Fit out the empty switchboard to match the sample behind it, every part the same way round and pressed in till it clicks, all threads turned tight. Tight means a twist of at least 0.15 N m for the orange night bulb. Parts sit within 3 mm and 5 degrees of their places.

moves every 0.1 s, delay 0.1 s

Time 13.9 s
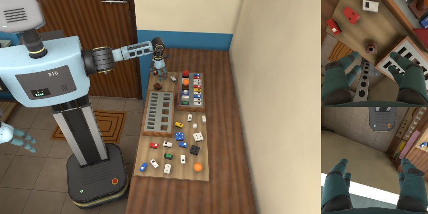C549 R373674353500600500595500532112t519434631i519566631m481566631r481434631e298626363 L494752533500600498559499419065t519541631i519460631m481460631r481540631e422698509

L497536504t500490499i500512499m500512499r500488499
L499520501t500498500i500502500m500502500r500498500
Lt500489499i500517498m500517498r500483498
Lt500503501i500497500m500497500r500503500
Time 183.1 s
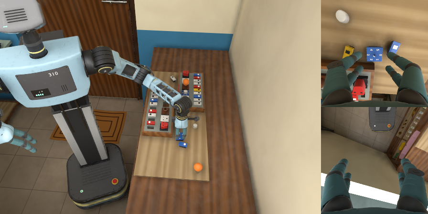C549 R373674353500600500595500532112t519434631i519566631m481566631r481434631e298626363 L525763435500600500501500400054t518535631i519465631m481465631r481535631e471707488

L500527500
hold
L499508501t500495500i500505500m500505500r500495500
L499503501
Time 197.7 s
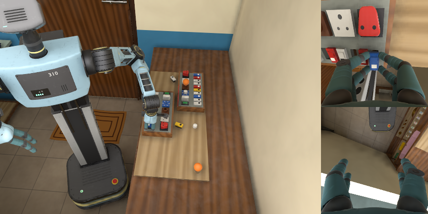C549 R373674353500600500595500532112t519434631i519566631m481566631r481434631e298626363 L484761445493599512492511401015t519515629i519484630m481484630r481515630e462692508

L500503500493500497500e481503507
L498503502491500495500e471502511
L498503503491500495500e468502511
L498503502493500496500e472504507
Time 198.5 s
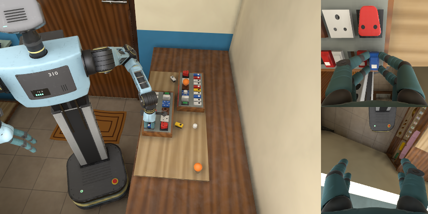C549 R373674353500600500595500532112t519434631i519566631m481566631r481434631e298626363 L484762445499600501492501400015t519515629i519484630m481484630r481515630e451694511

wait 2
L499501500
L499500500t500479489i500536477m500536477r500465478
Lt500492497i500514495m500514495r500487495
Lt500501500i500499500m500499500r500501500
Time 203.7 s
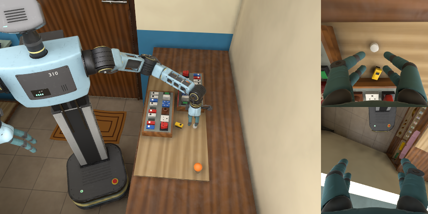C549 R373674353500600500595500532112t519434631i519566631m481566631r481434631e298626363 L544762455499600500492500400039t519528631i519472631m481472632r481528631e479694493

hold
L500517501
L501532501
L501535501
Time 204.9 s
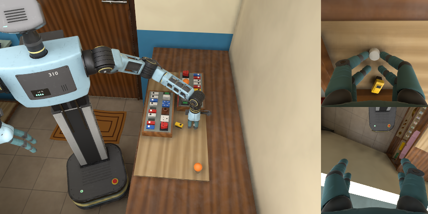C549 R373674353500600500595500532112t519434631i519566631m481566631r481434631e298626363 L545773455500600500492500400021t519518631i519481631m481487630r481514630e480697490

Lt500473485i500540474m500530479r500470479
Lt500473486i500541473m500526481r500474481
Li500542472m500526481r500473481
L499498501
L499486501
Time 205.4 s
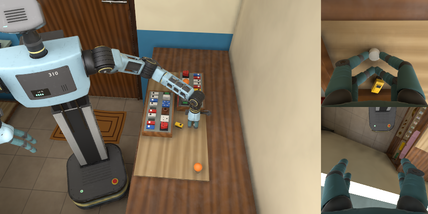C549 R373674353500600500595500532112t519434631i519566631m481566631r481434631e298626363 L544773455500600500492500400018t519516629i519482631m481496626r481505626e480697490

L497470503
L491452507e491489521
L483440514e484488528
L471440524501500500500e473490534
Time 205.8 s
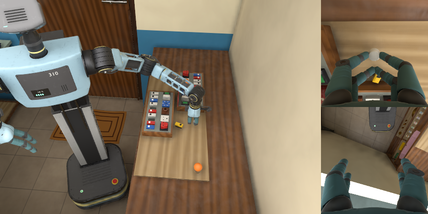C549 R374674353500600500595500532112t519434631i519566631m481566631r481434631e298626363 L543763456500600500492500400018t519516629i519482631m481496626r481505626e479695494

L460447533
L450462542e450499537
L444476549502499501500e439506532
L440489553e432507527
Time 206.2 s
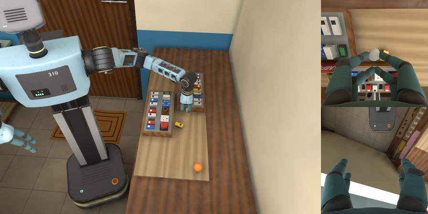C549 R373674353500600500595500532112t519434631i519566631m481566631r481434631e298626362 L531747466501600500492500400018t519516629i519482631m481496626r481505626e468692505

L439498554e426511518
L439510552502499502500e424509511
L442521547e426514500
L455529535t500474487r500474481e442513494
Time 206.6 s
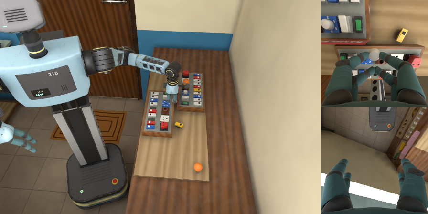C549 R373674353500600500595500532112t519434631i519566631m481566631r481434631e298626363 L512747482501600501493501400018t519516629i519482631m481496626r481505626e445696512

L470532522e462511492
L484525511e480506494
hold
hold
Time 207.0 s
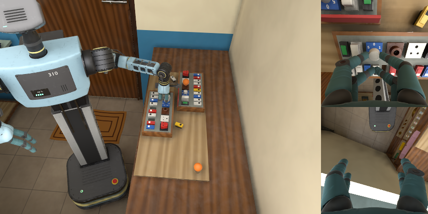C549 R373674353500600500595500532112t519434631i519566631m481566631r481434631e298626363 L502755489500600502493502400018t519516629i519482631m481496626r481505626e429699509

hold
hold
hold
L500504500501500500500
L500506500502500500500
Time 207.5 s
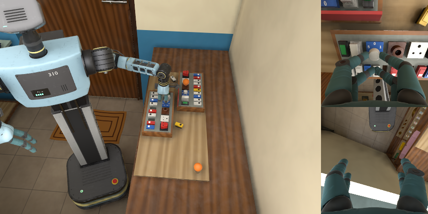C549 R373674353500600500595500532112t519434631i519566631m481566631r481434631e298626363 L502756489499600502493502400018t519516629i519482631m481496626r481505626e429699509

L500507500
L499507500t500475488m500526482
L499507500
L499506500
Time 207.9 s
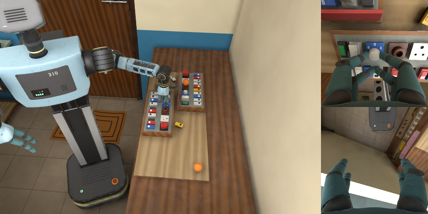C549 R373674353500600500595500532112t519434631i519566631m481566631r481434631e298626363 L502758489499600504493504400018t519516630i519482631m481496626r481505626e429700509

L500506500
L500506500i500541473m500525482r500475482
hold
Lt500476489i500540474m500524483r500475483
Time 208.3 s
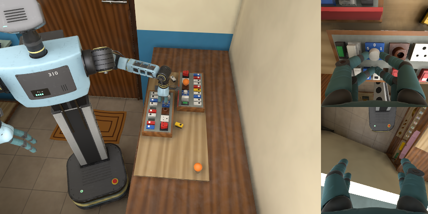C549 R373674353500600500595500532112t519434631i519566631m481566631r481434631e298626363 L502759489499600504493504400018t519516630i519482631m481496626r481506626e429700509

hold
hold
L500502500t500487496i500523490m500513493r500487493
Lt500499500i500499500m500499500r500500499
Lt500502500i500498500m500498500r500502500
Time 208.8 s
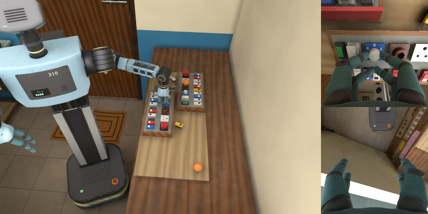C549 R373674353500600500595500532112t519434631i519566631m481566631r481434631e298626363 L502760489499600504493504400019t519517630i519482631m481495626r481506627e430700509

L499499500t500503499i500496500m500496500r500504500
L499489501498500500500t500506500i500495500m500489502r500510502
L498480502496500499500t500503501i500499500m500496504r500504504
L499481502t500503501m500496504r500503504
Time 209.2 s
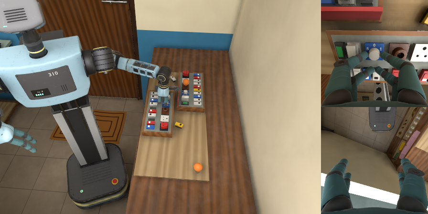C549 R373674353500600500595500532112t519434631i519566631m481566631r481434631e298626363 L502759489499600504493504400027t519521630i519478631m481491627r481510627e429700509

Li500501500m500499503r500501503
L500497500m500502501r500497501
L500501500t500494498i500509497m500507497r500492497
L500503500t500481493i500528488m500526486r500474486
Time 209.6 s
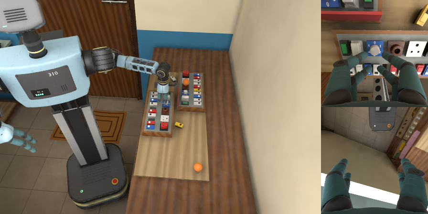C549 R373674353500600500595500532112t519434631i519566631m481566631r481434631e298626363 L502754489500600501493501400029t519523631i519478631m481488631r481513631e428698510

Lt500496500i500504500m500501500r500499500
L499503500t500500503i500499503m500496503
L499504500t500503504i500494506r500504503
L500510500t500498502i500499503e499505496
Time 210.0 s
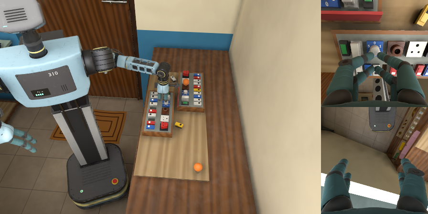C549 R373674353500600500595500532112t519434631i519566631m481566631r481434631e298626363 L502755489500600501493501400010t519515630i519489629m481492629r481508630e428698510

L500517500t500495500i500503501
L500518501t500494498i500508497m500507497r500492497
L499515501t500483492i500525487m500524487r500476487
L499512500t500487494i500521490m500521490r500479490
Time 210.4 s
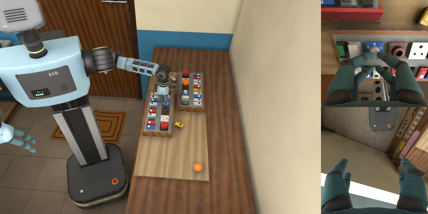C549 R373674353500600500595500532112t519434631i519566631m481566631r481434631e298626363 L502758489501600501493501400007t519512631i519488631m481493630r481507630e428700509

Lt500492497i500515494m500512495r500489495
Lt500495498i500508497m500505498r500495498
L500510500499500502500
hold
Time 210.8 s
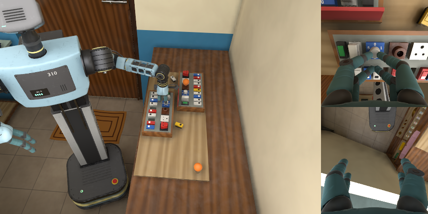C549 R373674353500600500595500532112t519434631i519566631m481566631r481434631e298626363 L502758489502600501493501400007t519512630i519489630m481494630r481506630e428700509

L500510500
hold
L500511500
L500512500
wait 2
L500499500
L501488498t500497500i500506500m500503499r500497499
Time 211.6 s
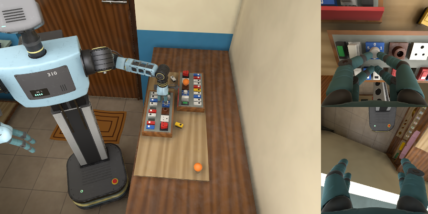C549 R373674353500600500595500532112t519434631i519566631m481566631r481434631e298626363 L502758489502600501493501400008t519512630i519488630m481494630r481506630e427700509

L507481491499503502500t500499500i500502500m500497500r500503500
L515479481500506501500t500502501i500497501m500494501r500506501e524500501
L525483466500510501500t500503501m500494501r500506501e539505497
L533490453500513501500e551508491
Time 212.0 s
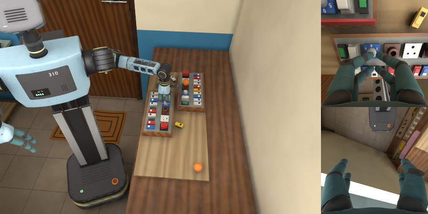C549 R373674353500600500595500532112t519434631i519566631m481566631r481434631e298626363 L506753485500600500488500401007t519512630i519489630m481490631r481511631e433700509

L537496444500515500500i500498501e557509486
L538501440500516500500e559508481
L536508439500517500500e557507477
L534515442500516500500e552506474
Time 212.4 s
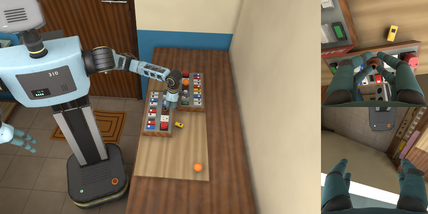C549 R374674353500600500595500532112t519434631i519566631m481566631r481434631e298626363 L516752469500600501474500404010t519513631i519487631m481488631r481513631e447702506

L526522456499512499500
L517525471499508499500
L509520485
L503512494
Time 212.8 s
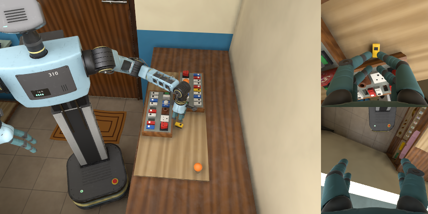C549 R374674353500600500595500532112t519434631i519566631m481566631r481434631e298626363 L525759455499600501461500408010t519513631i519487631m481488631r481513631e462704498

hold
hold
hold
hold
L500512500
